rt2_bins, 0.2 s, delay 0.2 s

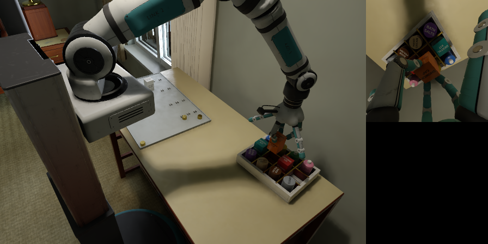R 586 -294 164, 0 0 -100, 100 -6 0, 42, tips 0 -30 147, 118 -38 124, 15 23 146, -17 24 147, -114 -37 128. Base. Camera -123 -594 799, 48 60 -64, 78 -62 0

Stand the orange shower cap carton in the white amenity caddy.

0 128 128 107 128 128 128 211 128 128 128 128 128 128 128 128 128 128 128 128 128 128 128 128 128 128
